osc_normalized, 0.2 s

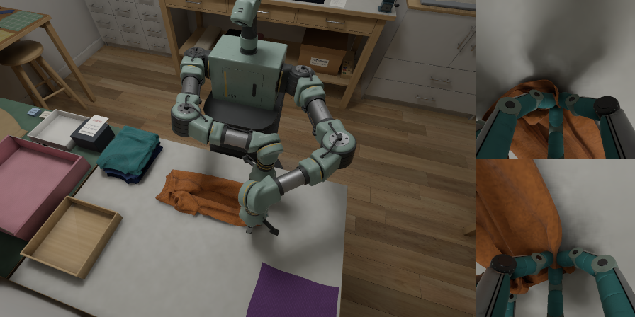R 440 171 28, 19 -2 -98, -49 86 -11, 3, tips 0 -11 142, 9 4 141, -7 4 141. L 552 175 26, -11 -2 -99, 99 0 -11, 3, tips 0 11 143, 8 -4 142, -8 -4 142. Base. Camera 886 226 863, -56 -17 -81, -29 96 0

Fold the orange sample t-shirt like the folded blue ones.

[-0.006, -0.074, 0.099, -0.031, 0.002, 0.000, 0.76, 0.000, 0.000, 0.000, -0.006, -0.004, -0.002, 0.000, 0.000, 0.000, -0.001, -0.073, 0.103, -0.028, -0.004, -0.001, 0.74, 0.000, 0.000, 0.000, 0.000, 0.000, 0.000, 0.000, 0.000, 0.000, 0.000, 0.000, 0.000]
